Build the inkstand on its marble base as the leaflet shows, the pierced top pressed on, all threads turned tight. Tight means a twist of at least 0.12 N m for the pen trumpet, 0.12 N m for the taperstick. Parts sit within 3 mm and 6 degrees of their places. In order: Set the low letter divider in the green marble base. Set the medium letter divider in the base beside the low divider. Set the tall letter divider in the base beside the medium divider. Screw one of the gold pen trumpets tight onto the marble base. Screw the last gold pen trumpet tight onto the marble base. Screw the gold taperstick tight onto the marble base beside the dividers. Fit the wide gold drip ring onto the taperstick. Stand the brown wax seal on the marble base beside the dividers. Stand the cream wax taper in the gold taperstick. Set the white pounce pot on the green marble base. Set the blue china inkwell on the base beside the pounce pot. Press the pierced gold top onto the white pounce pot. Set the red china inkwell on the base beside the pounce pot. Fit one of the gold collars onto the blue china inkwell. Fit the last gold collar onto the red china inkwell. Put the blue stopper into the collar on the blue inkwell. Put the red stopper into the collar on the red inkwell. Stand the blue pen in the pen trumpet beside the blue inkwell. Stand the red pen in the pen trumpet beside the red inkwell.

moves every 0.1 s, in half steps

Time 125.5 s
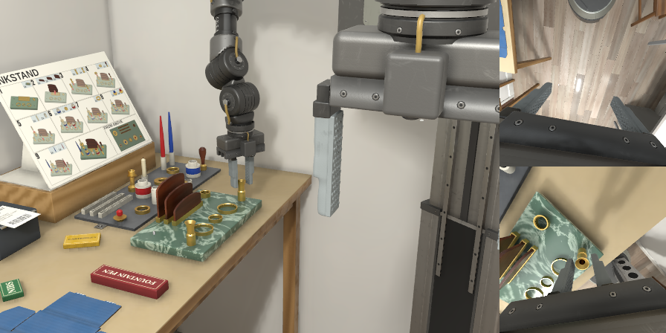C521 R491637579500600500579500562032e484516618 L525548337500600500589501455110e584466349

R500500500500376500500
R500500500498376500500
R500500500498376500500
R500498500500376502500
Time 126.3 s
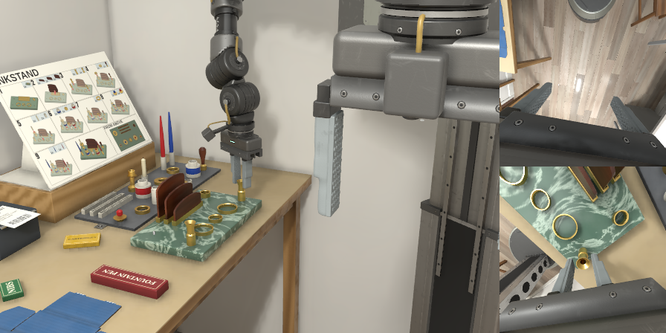C521 R491637579500600500431500572032e484516618 L525548337500600500589501455110e584466349

R500500500500378500500
R500500500500376500500
R500500500500376500500
R500500500500394500500
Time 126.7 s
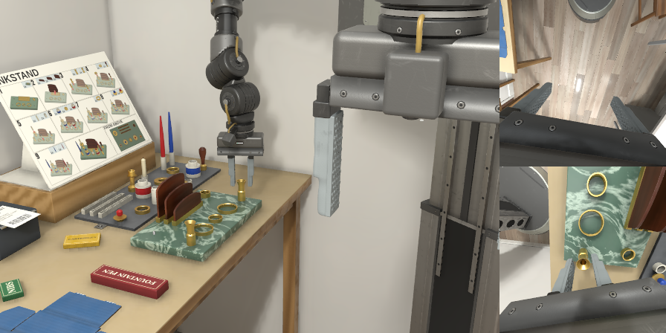C521 R491637579500600500400500498032e484516618 L525548337500600500589501455110e584466349

R502500500500436500500
hold
hold
R500500500500500500484
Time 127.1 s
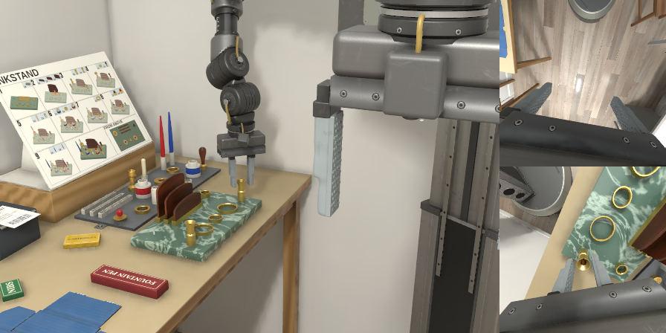C521 R491637579500600500405500470032e484516618 L525548337500600500589501455110e584466349

hold
hold
hold
R502498500500518498500
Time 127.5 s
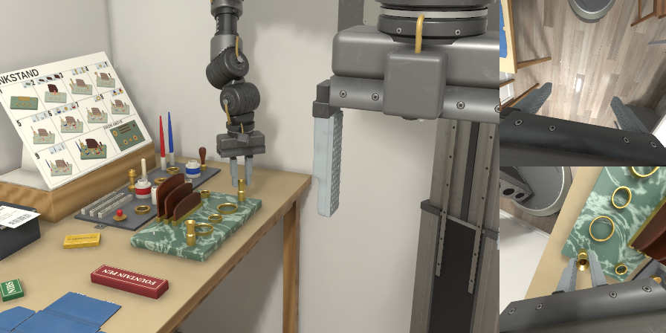C521 R491637579500600500405500470023e484516618 L525548336500600500589500455110e584466349

R502498500500560498500
R502500500500598500490
R502500500500618500500
R502498500500622500500
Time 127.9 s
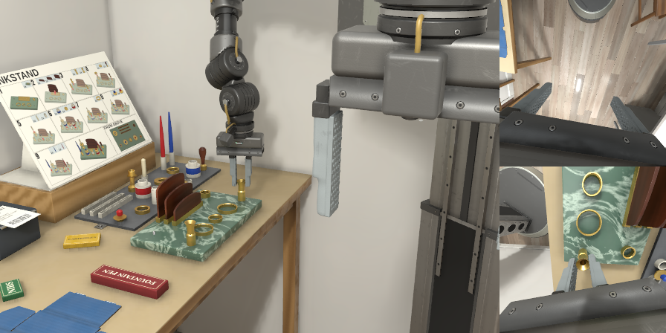C521 R491637579500600500403500524023e484516618 L525548336500600500589500455110e584466349

R502498500500624500500
R502498500500624500500
R504498501500622500500
R504498501500622500500
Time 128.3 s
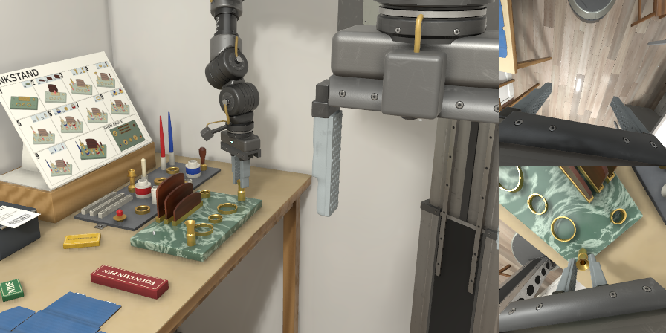C521 R491637579500600500452500588023e484516618 L525548337500600500589500455110e584466349

R504498501500624500500e494496497
R504498499500624498500
R504498499500624498500
R504498499500624500500
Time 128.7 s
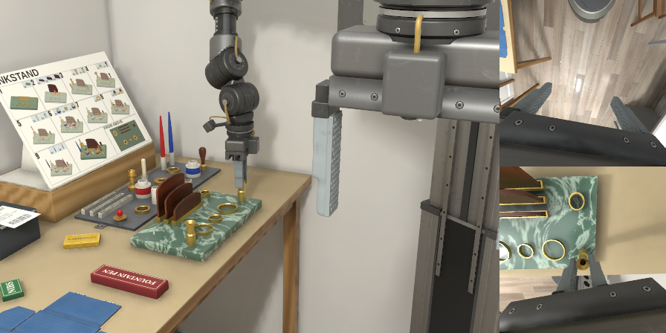C521 R491637579500600500533500594023e483516618 L525548337500600500589500455110e584466349

R504498499500624500500
R504498499500624500500
R504498499500624500500
R502498498500624500500
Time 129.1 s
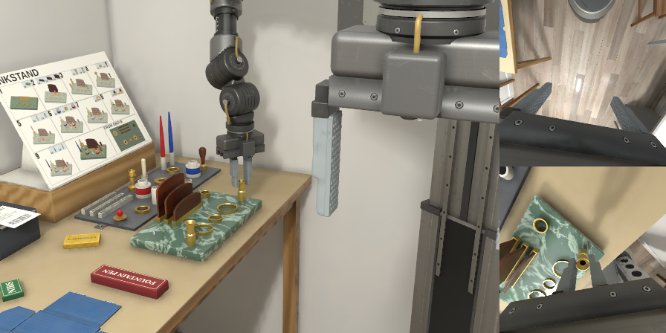C521 R491637580500600500592500539023e483516618 L525548337500600500589500455110e584466349

R502498498500622500500
R502498498498622500500
R502498498498624500500
R502498498500624500500
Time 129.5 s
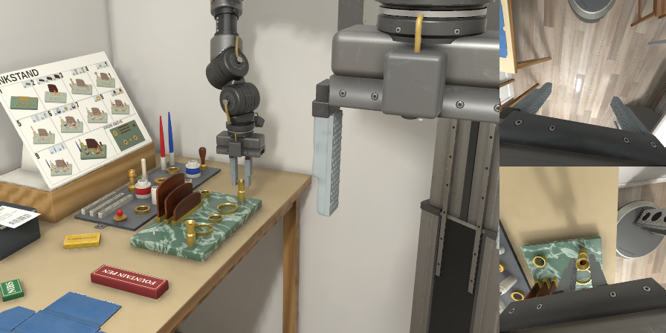C521 R491637580500600500591500459023e484516618 L525548337500600500589500455110e584466349

R502498498500624498500
R502498498500622500500
R500498498500624500500
R500498498500624500500
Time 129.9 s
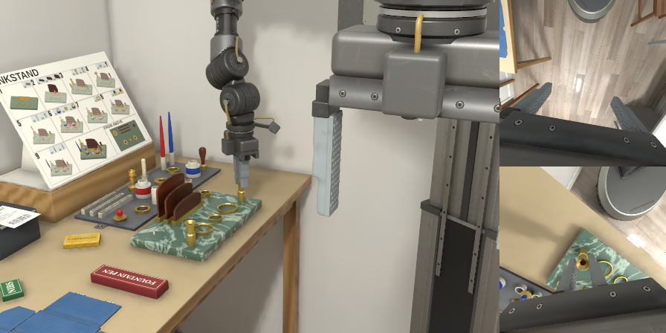C521 R491637579500600500531500405023e484516618 L525548337500600500589500455110e584466349

R500498498500624500500
R500498498500606500500
R500498500500564500500
R500498500500526500500
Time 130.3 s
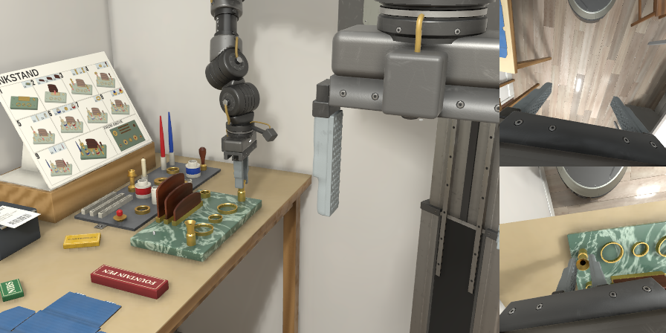C521 R491637579500600500465500406023e484516618 L525548337500600500589500455110e584466349

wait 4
R500496500
hold
hold
R500496500500500500510
R500496500500500500509
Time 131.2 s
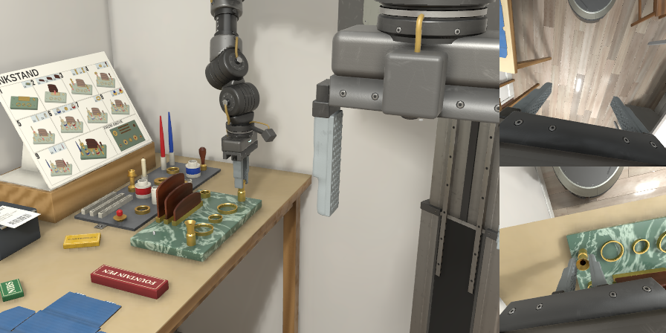C521 R491637579500600500462500407023e484516618 L525548337500600500589500455110e584466349

hold
hold
R502498500500482500500
R502500500500440500500
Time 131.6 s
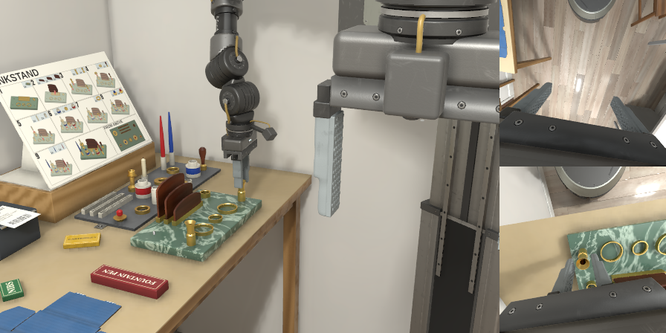C521 R491636579500600500470500405032e484516618 L525548336500600500589501455110e584466349

R500500500500400500500
R500500500500380500500
R500500500500376500500
R502500500500376500500
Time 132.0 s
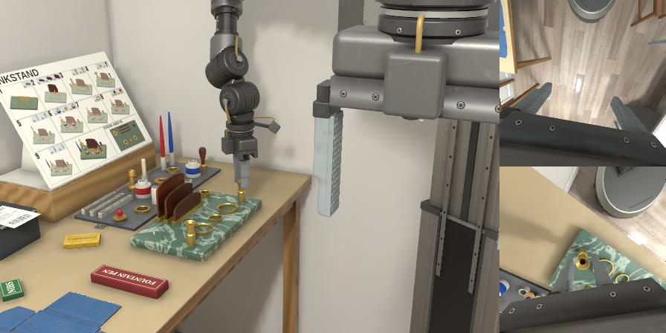C521 R491636579500600500546500411032e484516618 L525548337500600500589501455110e584466349

R500500500500376500500
R500500500500376500500
R500500500500376500500
R502500500500376500500
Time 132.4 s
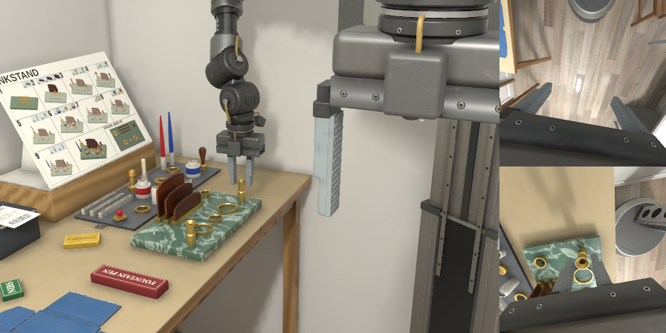C521 R491636579500600500597500474032e484516618 L525548337500600500589501455110e584466349

R502500500500378500500
R500500500500378500500
R500500500500378500500
R500500500500376500500
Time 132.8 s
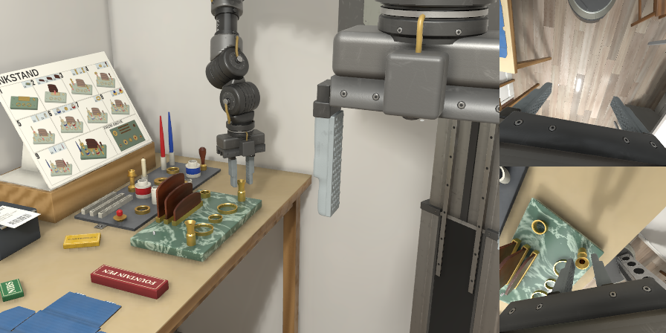C521 R491636579500600500590500544032e484516618 L525548337500600500589501455110e584466349

R500500500500376500500
R500500500500376500500
R500500500500376500500
R500498500500376500500
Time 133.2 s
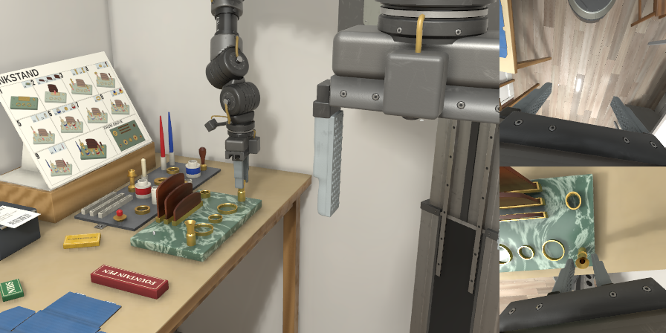C521 R491636579500600500517500598032e484516618 L525548337500600500589501455110e584466349

R500498500498376500500
R500500500498376500500
R500500500500378500500
R500500500500376500500e493502493
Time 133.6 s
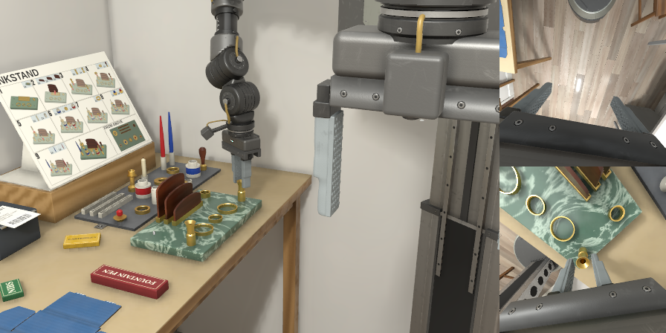C521 R491636579500600500439500579032e484516618 L525548337500600500589501455110e584466349

R500500498500376500500
R498500500500376500500
R502500500500376500500
R502500500500376500500
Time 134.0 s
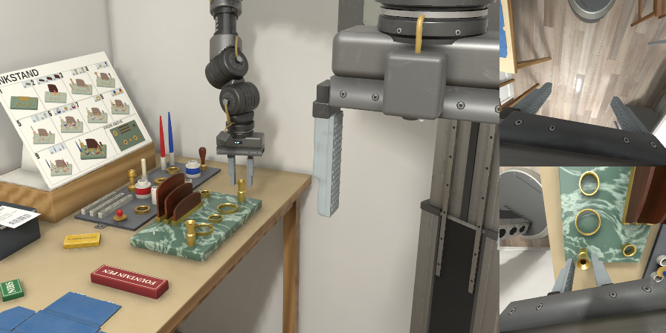C521 R491636579500600500400500508032e483516618 L525548336500600500589501455110e584466349

R500500500498394500500
R500500500500438500500
R500498502500476500500
hold
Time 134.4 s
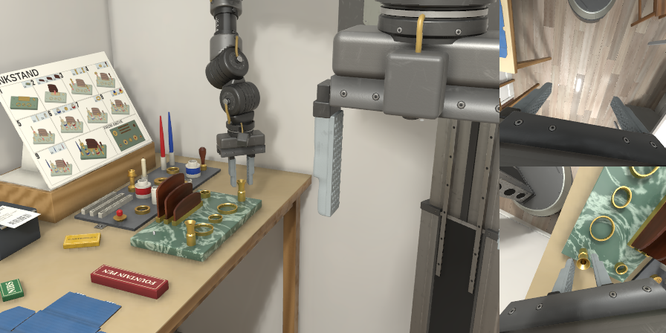C521 R491636579500600500405500470032e483516618 L525548337500600500589501455110e584466349

R500500500500500500485
hold
R500502500
hold
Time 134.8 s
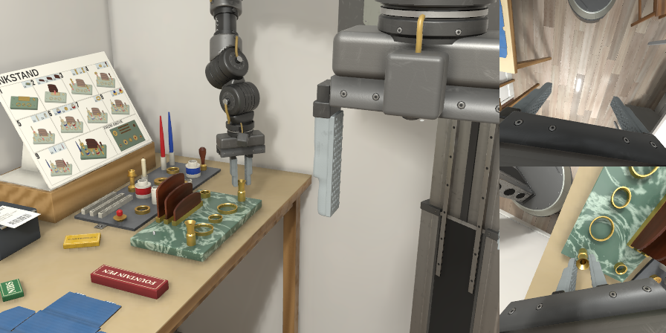C521 R491636579500600500405500470023e483516618 L525548336500600500589501455110e584466349

hold
hold
R502500500500518500500
R502500500500560500490
R502500500500600500500
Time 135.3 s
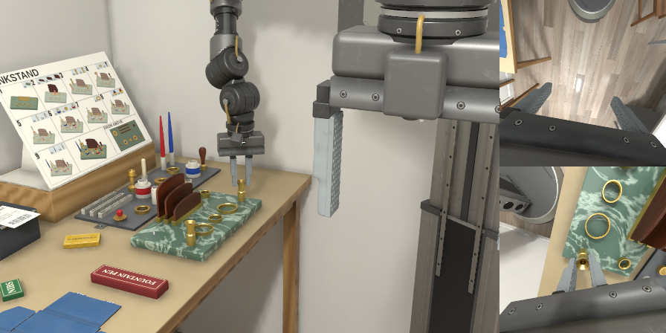C521 R491636579500600500401500486023e483516618 L525548336500600500589500455110e584466349

R502500500500618500500
R502500500500622500500
R502500500500624500500
R504500501500624500500
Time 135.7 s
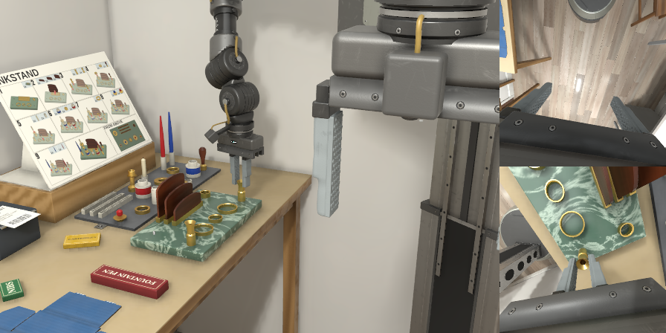C521 R491636579500600500428500569022e483516618 L525548336500600500589500455110e584466349

R504500501500624500500
R504500501500624500500
R504500501500624498500
R504500499500624498500
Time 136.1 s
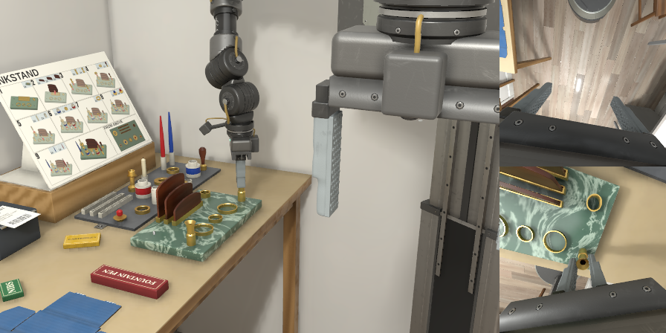C521 R490637579500600500503500600022e484516618 L525548337500600500589500455110e584466349

R504500499500624500500
R504500499500622500500
R504500499500624500500
R504500499500624498500
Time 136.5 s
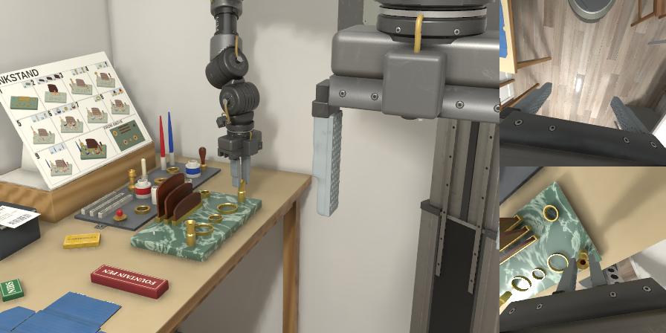C521 R491637580500600500576500565022e484516618 L525548337500600500589500455110e584466349

R505500497500624498500
R505500497498622500500
R503500496498624500500
R503500496500624500500
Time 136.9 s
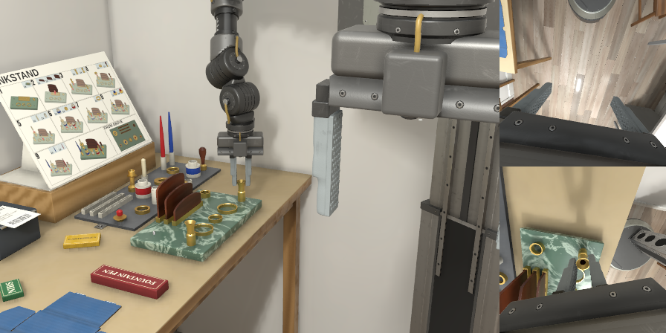C521 R491637580500600500599500488022e484516618 L525548337500600500589500455110e584466349

R503500496500624500500
R503500496500624500500
R502500498498624500500
R500500498498624500500
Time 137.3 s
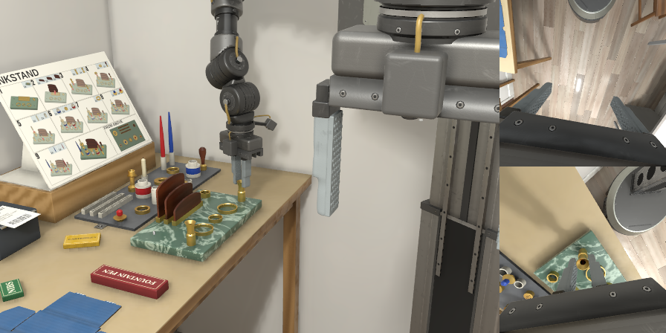C521 R491637580500600500558500419022e484516618 L525548337500600500589500455110e584466349

R500500498500624500500
R500500498500622500500
R500500498500624500500
R500500498500606500500
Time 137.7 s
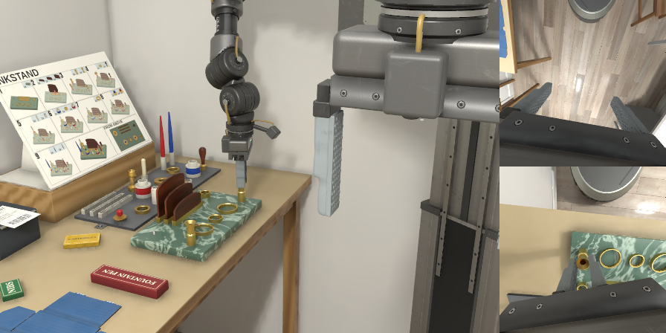C521 R491637579500600500480500402022e484516618 L525548337500600500589501455110e584466349

R500500500500564500500
hold
hold
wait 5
R500502500500500500510
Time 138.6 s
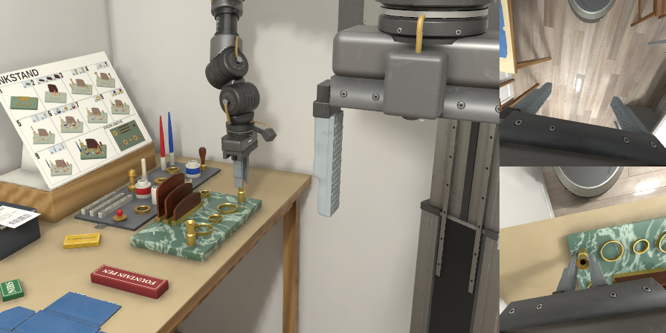C521 R491637579500600500462500407022e484516618 L525548336500600500589501455110e584466349

hold
hold
R500500500
R500498500500482500500
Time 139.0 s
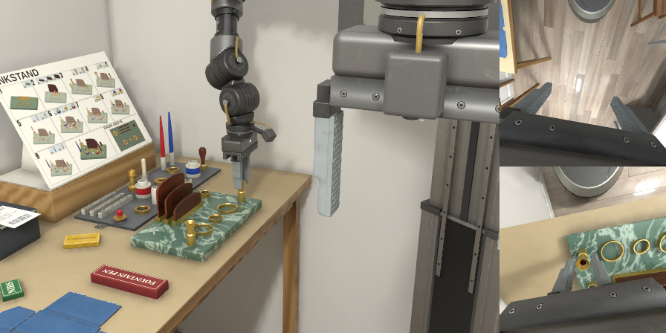C521 R491637579500600500462500407032e484516618 L525548337500600500589501455110e584466349

R500498500500440500500
R500500500500400500500
R502500500500382500500
R502500500500378500500
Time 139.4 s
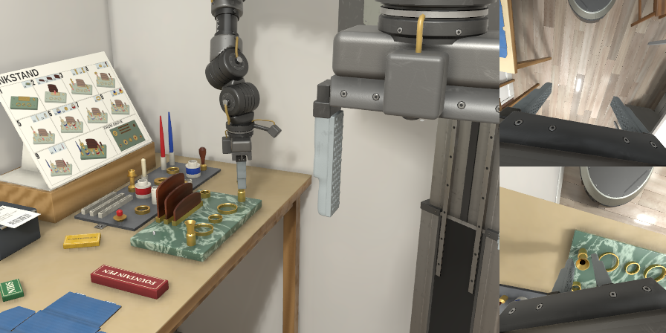C521 R491637579500600500516500401032e484516618 L525548336500600500589501455110e584466349

R500500500498376500500
R500500500498376500500
R500500500500376500500
R500500500500378500500
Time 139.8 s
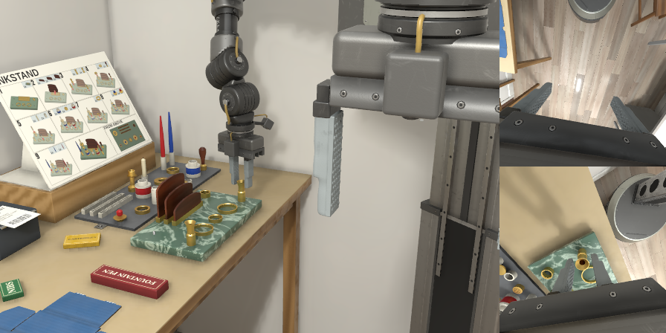C521 R491637579500600500584500445032e484516618 L525548337500600500589501455110e584466349

R500500500500376500500
R500500500500378500500
R502500500500376502500
R502500500500376500500
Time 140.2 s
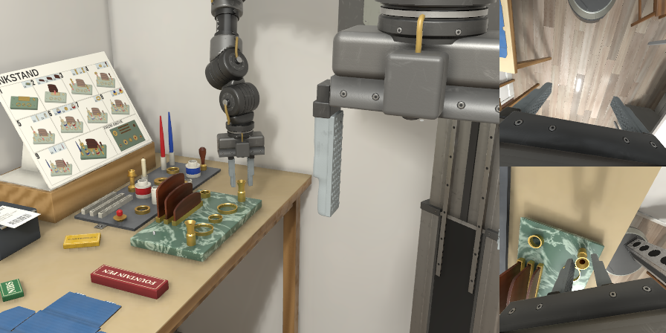C521 R491637579500600500597500524032e484516618 L525548337500600500589501455110e584466349

R502500500500376500500
R498500500500376500500
R500500500500376500500
R500500500500376500500
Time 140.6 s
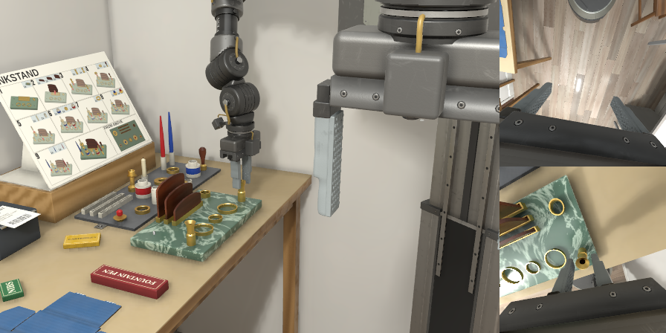C521 R491637579500600500556500583032e484516618 L525548337500600500589501455110e584466349

R500500500498376500500
R500500500498376500500
R500498500500378500500
R500498500500376500500
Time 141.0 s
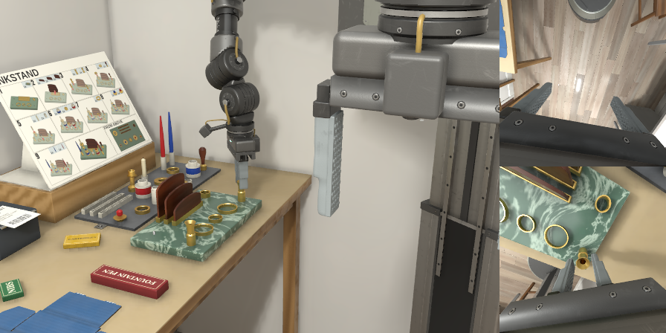C521 R491637579500600500477500597032e484516618 L525548337500600500589501455110e584466349

R500500500500376500500
R500500500500376500500
R502500500500376500500
R502500500498378500500
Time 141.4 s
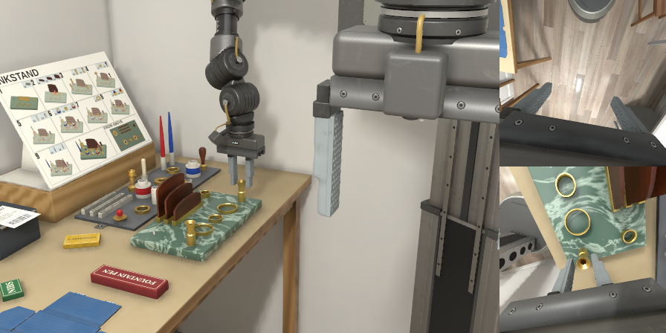C521 R491637579500600500408500539032e484516618 L525548337500600500589501455110e584466349

R500500500498378500500
R500500500500394500500
R500500500500436500500
R500500500500476500500
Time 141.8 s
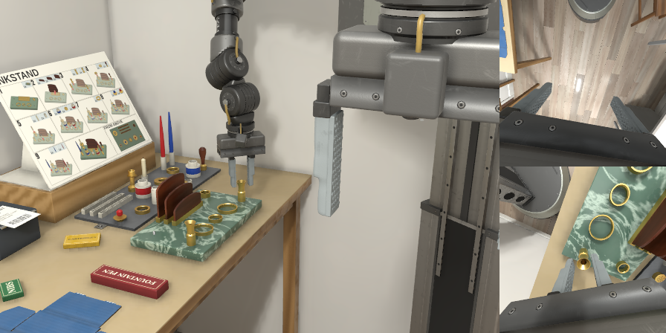C521 R491637579500600500404500472032e484516618 L525548337500600500589501455110e584466349

hold
R500500500500500500484
hold
hold
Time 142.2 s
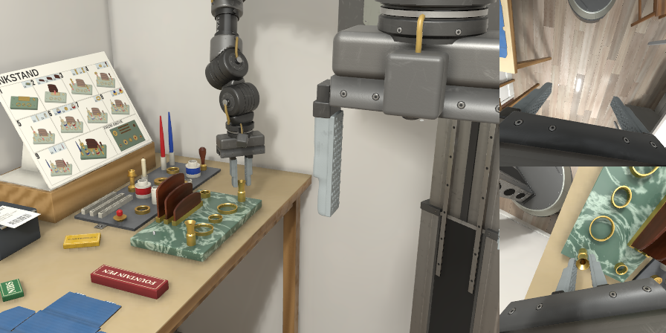C521 R491637579500600500405500470023e484516618 L525548337500600500589501455110e584466349

hold
R502502500500518500500
R502502500500560500500
R502502500500600500490
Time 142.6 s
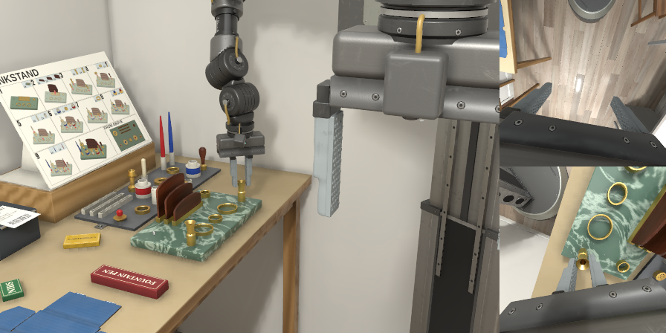C521 R491637579500600500403500478023e484516618 L525548336500600500589501455110e584466349

R502502500500620500500
R502500500500624500500
R502500500500624500500
R502500500500626500500
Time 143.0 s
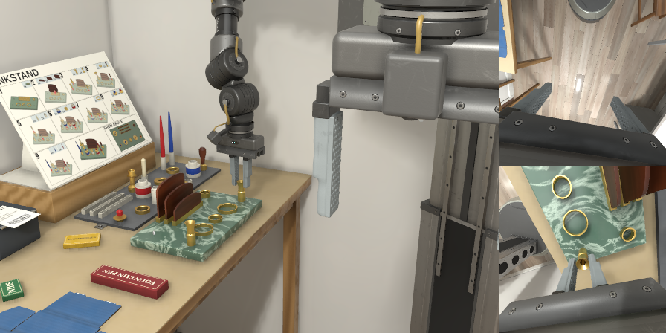C521 R491637579500600500421500561023e484516618 L525548337500600500589500455110e584466349

R504500501500626500500
R504500501500624500500
R504500501500624498500
R504500501500626498500
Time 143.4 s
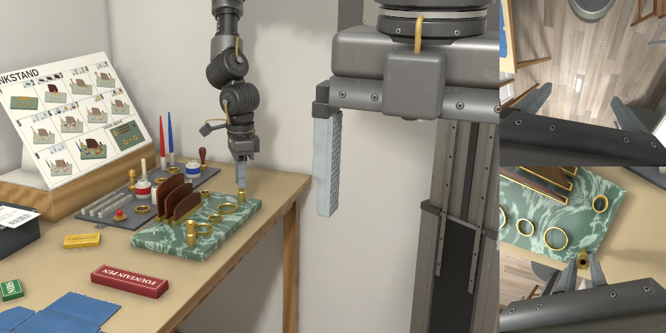C521 R491637579500600500492500600023e485516618 L525548336500600500589500455110e584466349

R504500499500624498500
R504500499500626500500
R504500499500624500500
R504500499500624498500
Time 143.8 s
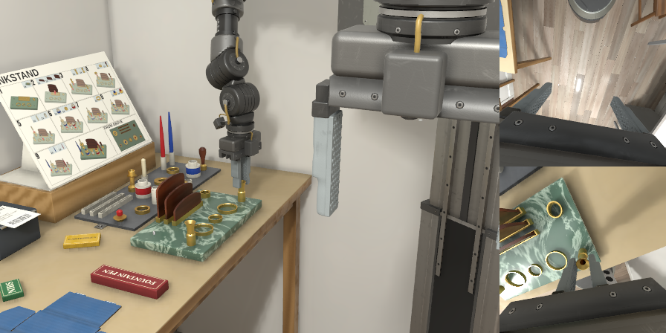C521 R491637579500600500569500573023e485516619 L525548337500600500589500455110e584466349

R504500499500624498500
R504500499500626498500e493500495
R502500498500626498500
R502500498500624498500
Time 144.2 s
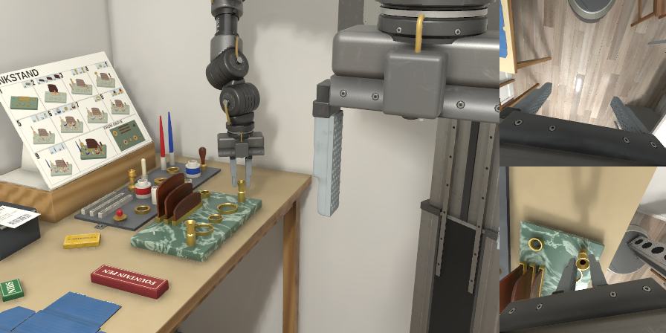C521 R491637579500600500600500509023e484516618 L525548337500600500589500455110e584466349

R502500498500624500500
R502500498500622500500
R502500498498622500500
R502500498500624500500
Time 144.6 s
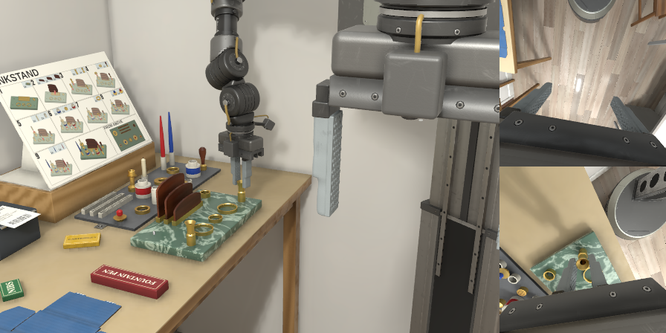C521 R491637579500600500574500432023e484516618 L525548337500600500589500455110e584466349

R502500498500624500500
R502500498500624500500
R502500498500624500500
R502500500500606500500
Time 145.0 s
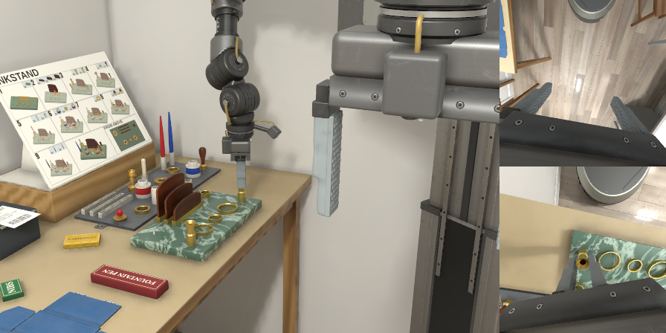C521 R491637579500600500489500401023e484516618 L525548337500600500589500455110e584466349

R502500500500564500500
hold
hold
hold
R502500500500500500510
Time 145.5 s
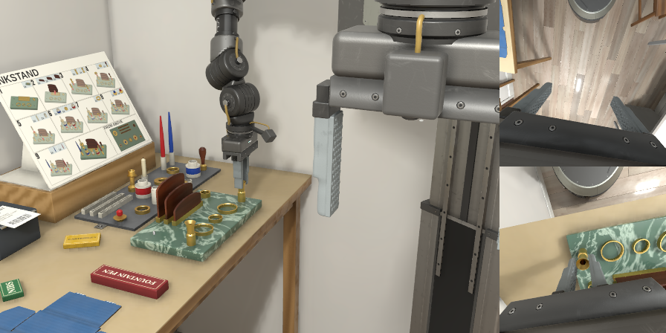C521 R491637579500600500462500408023e484516618 L525548336500600500589500455110e584466349

hold
hold
hold
R498500500500482500500
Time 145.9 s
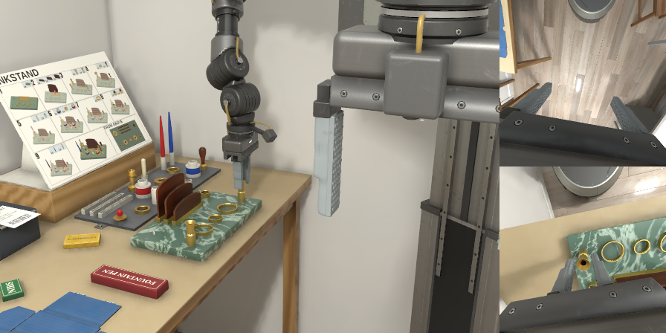C521 R491637579500600500462500408033e484517618 L525548337500600500589501455110e584466349

R498500500500440500500
R498500500500400500500
R500498500500380500500
R500498500500376500500
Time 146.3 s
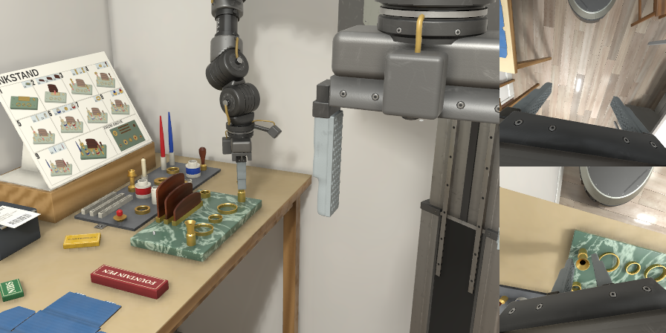C521 R491637579500600500505500400033e484517618 L525548337500600500589500455110e584466349

R500500500500376500500
R500500500500376500500
R500500500500378500500
R500500500500376500500
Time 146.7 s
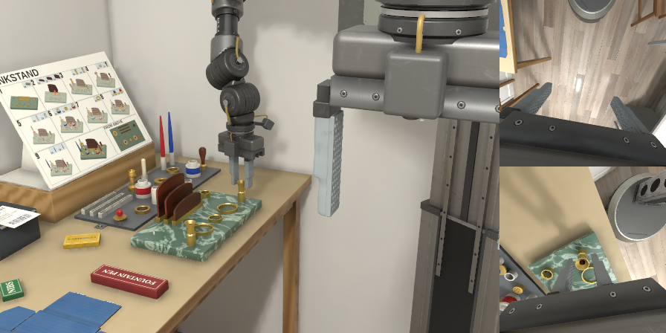C521 R491637579500600500583500445033e484516618 L525548337500600500589501455110e584466349

R500500500500376500500
R500500500500376500500
R500500500500376500500
R500500500500378500500
